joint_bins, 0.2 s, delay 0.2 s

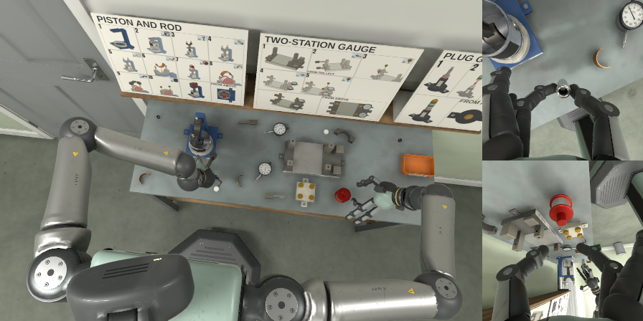R joints 89 86 -113 77 -59 41 -80, 419 -535 151, 16 56 -81, -96 27 -1, 42, tips 0 -31 145, 23 102 129, 0 29 147, -23 103 129. L joints 83 17 -113 114 -60 -35 -119, 435 -2 94, 30 -17 -94, -50 -86 -1, 14, tips 0 17 144, 23 -82 144, 0 -15 146, -23 -82 143. Torso joints 849. Base. Camera 165 -145 1307, 27 3 -96, 12 -99 0

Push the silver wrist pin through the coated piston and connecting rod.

128 128 128 128 128 128 128 85 128 128 128 128 128 128 128 128 128 128 128 128 128 128 128 128 128 128 128 0 128 128 128 128 128 128 128 128 128 128 128 128 128 128 128 128
